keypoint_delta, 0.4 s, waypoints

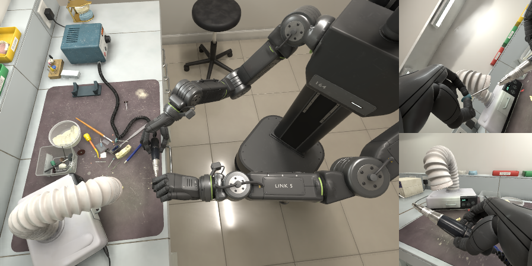R -130 661 267, -6 69 -72, -96 -23 -14, 22, tips 14 23 104, 18 58 105, 4 58 105, -10 56 102, -23 57 92. L -102 592 123, -76 61 -21, 64 74 -21, 0, tips 15 -29 90, 16 -46 92, 5 -37 56, -8 -34 50, -18 -34 45. Camera 753, 1 90 44, 100 -1 0

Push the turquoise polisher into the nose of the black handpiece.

R500500500486496498514503502t499522492i499487497m500496498r500495498l500499500 L498504495502507512496500513t501497499i500503499m500500500r500500500l500500500
